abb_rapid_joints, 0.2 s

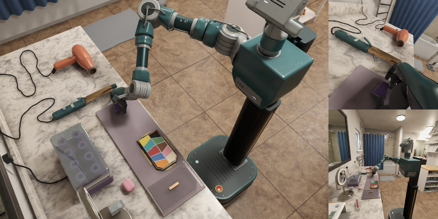R joints 98 62 -125 112 -133 85 -26, 505 -353 20, 28 1 -96, 6 -100 0, 29, tips 16 16 107, 16 77 108, 6 44 74, -10 40 66, -22 39 59. Torso joints 722. Base. Camera 743 355 1047, -33 -46 -82, -82 57 1
MoveAbsJ [97.6,61.7,-124.9,112.2,-132.9,85.3,-26.2], vmax, fine, tool0;
g_MoveTo 29.3;
Set_thumb [16.3,16.2,106.8];
Set_index [16.0,77.3,108.0];
Set_middle [6.0,43.7,74.1];
Set_ring [-10.2,40.2,65.9];
Set_little [-21.5,39.1,59.3];
Set_torso [721.7];
Set_base [0.0,0.0,0.0];

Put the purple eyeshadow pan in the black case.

MoveAbsJ [95.1,62.0,-122.9,111.8,-134.0,85.4,-26.3], vmax, fine, tool0;
g_MoveTo 29.0;
Set_thumb [16.4,16.1,106.7];
Set_index [15.5,77.0,108.0];
Set_middle [6.0,43.7,74.2];
Set_ring [-10.3,40.1,65.9];
Set_little [-21.2,39.1,59.3];
Set_base [0.0,-0.1,0.0];
